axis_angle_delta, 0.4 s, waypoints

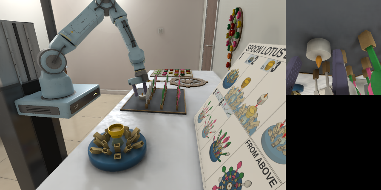R 489 136 40, 25 -24 -94, 70 71 0, 49. Camera 663 -674 315, -21 92 -33, 98 21 -4

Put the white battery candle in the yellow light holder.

position: -0.1 -0.5 -0.8; rotation: 0.04 0.75 -0.66 0.5; gripper: 3.3
